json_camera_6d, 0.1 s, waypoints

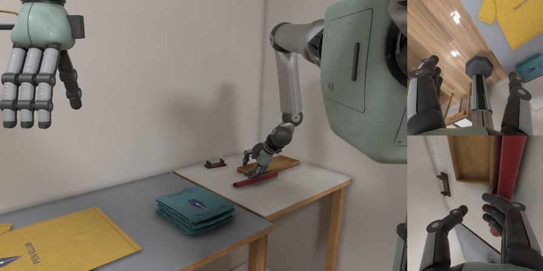R 186 134 1368, -43 57 70, 45 81 -38, 27, tips 0 -23 145, 23 22 147, 0 22 146, -23 22 147. L -225 -43 498, 0 97 24, 5 -24 97, 126, tips 0 76 145, 23 -74 147, 0 -74 147, -23 -74 147. Base. Camera 521, 0 -97 -24
{"right": {"position": [0.186, 0.134, 1.368], "rotation": [0.786, -0.152, 0.600, 0.449, 0.807, -0.383], "gripper": 0.027, "thumb": [0.000, -0.023, 0.145], "index": [0.023, 0.022, 0.147], "middle": [0.000, 0.022, 0.146], "ring": [-0.023, 0.022, 0.147]}, "left": {"position": [-0.225, -0.043, 0.498], "rotation": [-0.999, -0.016, 0.047, 0.049, -0.240, 0.969], "gripper": 0.126, "thumb": [0.000, 0.076, 0.145], "index": [0.023, -0.074, 0.147], "middle": [0.000, -0.074, 0.147], "ring": [-0.023, -0.074, 0.147]}, "base": [0.000, 0.000, 0.000]}

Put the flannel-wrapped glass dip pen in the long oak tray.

{"right": {"position": [0.189, 0.132, 1.366], "rotation": [0.786, -0.153, 0.599, 0.462, 0.789, -0.405], "gripper": 0.026, "thumb": [0.000, -0.024, 0.145], "index": [0.023, 0.021, 0.147], "middle": [0.000, 0.022, 0.147], "ring": [-0.023, 0.022, 0.147]}, "left": {"position": [-0.226, -0.042, 0.497], "rotation": [-0.999, -0.016, 0.046, 0.049, -0.242, 0.969], "gripper": 0.126, "thumb": [0.000, 0.076, 0.145], "index": [0.023, -0.074, 0.147], "middle": [0.000, -0.074, 0.147], "ring": [-0.023, -0.074, 0.147]}, "base": [0.000, 0.000, 0.001]}
